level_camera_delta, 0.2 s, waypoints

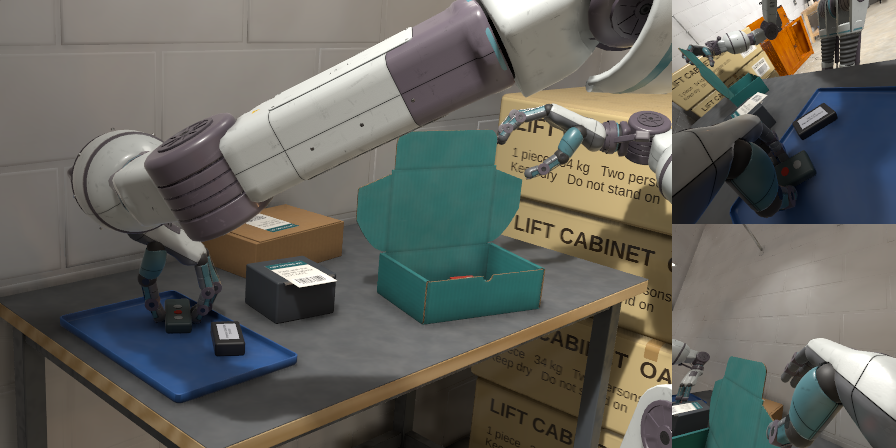R 379 313 1681, -78 60 -16, -61 -69 39, 67, tips 22 15 153, 29 101 154, 6 102 154. L -227 547 1342, 0 100 -1, -97 0 -22, 38, tips 22 -31 152, 30 -88 154, 6 -90 154. Base. Camera 571, 2 27 96, 100 -6 0

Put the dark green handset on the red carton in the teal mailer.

R500500500500500500501t500500500i500500500m500500500 L500490500500500500485t500492499i500507499m500503500
